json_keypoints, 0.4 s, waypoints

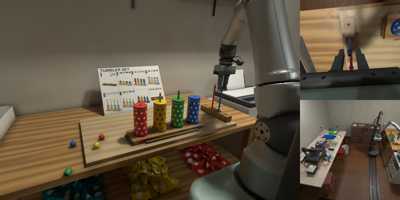R 478 -278 194, 0 0 -100, 0 100 0, 26. Base. Camera -148 447 419, 86 -40 -33, -42 -91 1
{"arm": {"points": [478.0, -277.8, 313.8, 477.9, -301.0, 193.9, 477.8, -254.7, 193.8]}, "base": [0.0, 0.0, 0.000]}

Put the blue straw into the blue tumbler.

{"arm": {"points": [479.0, -278.1, 313.5, 477.9, -292.1, 193.5, 478.1, -264.8, 193.5]}, "base": [0.0, 0.1, 0.000]}
